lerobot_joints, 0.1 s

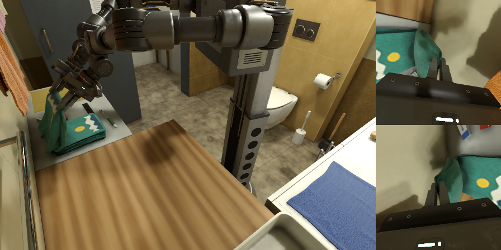R joints 94 20 -122 77 -16 -18 34, 769 -99 1085, 71 36 -61, -57 -20 -79, 7. L joints 92 -4 -112 70 -66 -43 91, 720 39 1086, 78 16 -61, 57 20 79, 7. Torso joints 874. Base. Camera 498 802 1513, -25 -75 -62, -95 32 0
{"right_j1.pos": 94.5, "right_j2.pos": 19.5, "right_j3.pos": -122.3, "right_j4.pos": 77.0, "right_j5.pos": -15.7, "right_j6.pos": -17.8, "right_j7.pos": 33.8, "right_grip.pos": 7, "left_j1.pos": 92.4, "left_j2.pos": -4.0, "left_j3.pos": -112.3, "left_j4.pos": 69.9, "left_j5.pos": -66.2, "left_j6.pos": -42.9, "left_j7.pos": 90.7, "left_grip.pos": 7, "t1.pos": 874.2, "forward.pos": 0.0, "left.pos": 0.0, "turn_left.pos": 0.0}

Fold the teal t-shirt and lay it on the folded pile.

{"right_j1.pos": 94.1, "right_j2.pos": 20.1, "right_j3.pos": -122.4, "right_j4.pos": 78.0, "right_j5.pos": -15.6, "right_j6.pos": -18.4, "right_j7.pos": 33.5, "right_grip.pos": 6, "left_j1.pos": 91.7, "left_j2.pos": -4.0, "left_j3.pos": -112.1, "left_j4.pos": 70.4, "left_j5.pos": -66.6, "left_j6.pos": -43.3, "left_j7.pos": 91.4, "left_grip.pos": 6, "t1.pos": 874.3, "forward.pos": 0.0, "left.pos": 0.0, "turn_left.pos": 0.0}
